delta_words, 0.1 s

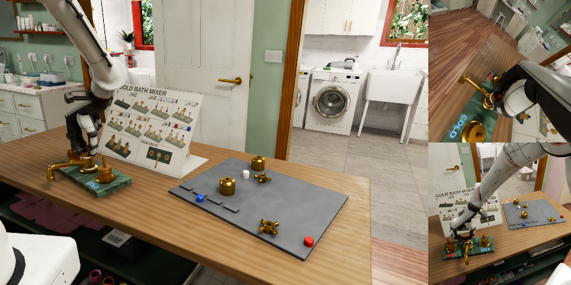R -414 364 849, 0 100 0, -82 0 57, 24, tips 16 41 176, 34 85 177, 8 87 178, -14 59 80, -31 59 73. Base. Camera 464, 1 36 93, 100 -2 0

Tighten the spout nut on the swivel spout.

R left 1 cw 7 close 15t511530490i498489496m500484493r499502499l500500499 B500500500
